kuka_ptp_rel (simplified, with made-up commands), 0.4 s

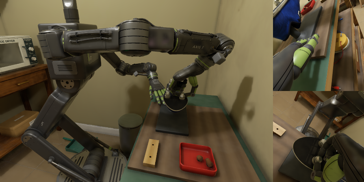R joints 95 23 -105 46 124 -114 -142, 512 -230 152, 0 0 -100, -98 22 0, 6, tips 17 31 107, 18 62 108, 6 43 74, -10 40 66, -21 39 60. L joints 30 30 -44 104 64 -62 -29, 431 38 -4, 5 -15 -99, -30 94 -16, 29, tips 56 -104 74, 26 -141 101, 4 -154 102, -18 -145 97, -40 -123 85. Torso joints 396. Base. Camera 364 -771 400, -5 92 -38, 100 5 -2

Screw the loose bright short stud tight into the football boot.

R: PTP_REL {A1 -1.08, A2 6.16, A3 3.91, A4 3.79, A5 5.19, A6 8.07, A7 20.39}
R: GRIP(0.0)
R: SET_thumb({thumb_x 0.8, thumb_y 1.3, thumb_z -2.0})
R: SET_index({index_x 0.3, index_y -2.2, index_z -2.1})
R: SET_middle({middle_x 0.0, middle_y -0.4, middle_z -2.4})
R: SET_ring({ring_x 0.0, ring_y -0.1, ring_z -2.9})
R: SET_little({little_x 0.7, little_y 0.1, little_z -3.1})
L: GRIP(13.3)
L: SET_middle({middle_x -0.1, middle_y 1.0, middle_z 0.2})
